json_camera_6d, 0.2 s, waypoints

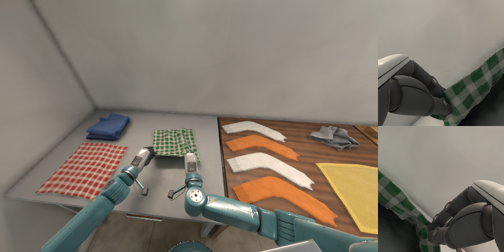R 2 157 612, -1 9 100, 0 -100 9, 0, tips 15 43 125, 22 52 126, 4 46 125. L -177 144 627, 21 11 97, -19 98 -7, 0, tips 14 -46 125, 22 -52 126, 5 -52 126. Base. Head -9 43. Camera 1411, 0 -73 -68
{"right": {"position": [0.002, 0.157, 0.612], "rotation": [-1.000, 0.003, -0.007, -0.004, -0.996, 0.086], "gripper": 0.000, "thumb": [0.015, 0.043, 0.125], "index": [0.022, 0.052, 0.126], "middle": [0.004, 0.046, 0.125]}, "left": {"position": [-0.177, 0.144, 0.627], "rotation": [0.960, 0.166, -0.225, -0.185, 0.980, -0.068], "gripper": 0.000, "thumb": [0.014, -0.046, 0.125], "index": [0.022, -0.052, 0.126], "middle": [0.005, -0.052, 0.126]}, "base": [0.000, 0.000, 0.000], "head": [-0.151, 0.751]}

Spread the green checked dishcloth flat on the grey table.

{"right": {"position": [0.003, 0.157, 0.613], "rotation": [-1.000, 0.004, -0.003, -0.004, -0.996, 0.087], "gripper": 0.000, "thumb": [0.020, 0.081, 0.103], "index": [0.018, 0.026, 0.111], "middle": [0.006, 0.034, 0.117]}, "left": {"position": [-0.178, 0.144, 0.627], "rotation": [0.960, 0.164, -0.226, -0.183, 0.981, -0.069], "gripper": 0.000, "thumb": [0.020, -0.086, 0.102], "index": [0.018, -0.025, 0.112], "middle": [0.005, -0.036, 0.117]}, "base": [0.000, 0.000, 0.000], "head": [-0.149, 0.751]}
